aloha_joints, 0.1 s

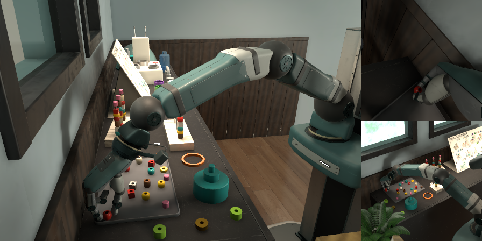R joints -11 54 55 34 0, 801 155 20, 0 0 -100, 98 18 0, 6, tips 15 31 125, 16 62 126, 6 43 75. Torso joints 477. Base. Camera 802 690 454, -28 -88 -39, -95 31 0
[-0.186, 0.943, 0.964, 0.592, 0.003, 0.07, 0.015, 0.031, 0.125, 0.016, 0.062, 0.126, 0.006, 0.043, 0.075, 0.477, 0.000, 0.000, 0.000]

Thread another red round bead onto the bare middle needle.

[-0.187, 0.942, 0.965, 0.590, 0.003, 0.00, 0.015, 0.037, 0.123, 0.016, 0.056, 0.124, 0.006, 0.043, 0.073, 0.477, 0.000, 0.000, 0.000]
